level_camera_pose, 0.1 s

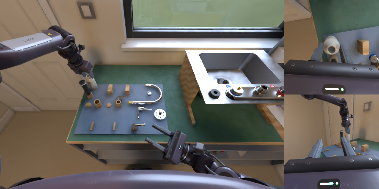R 38 462 161, -87 -19 46, 47 0 88, 50. L -328 526 538, 5 98 20, 97 0 -25, 43. Base. Head 0 53. Camera 646, 0 80 60, 100 0 0
R510615290413481546547500588050 L418631385505598520597500475043 B500500500 E500500

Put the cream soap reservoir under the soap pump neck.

L418631385505598520597500475005
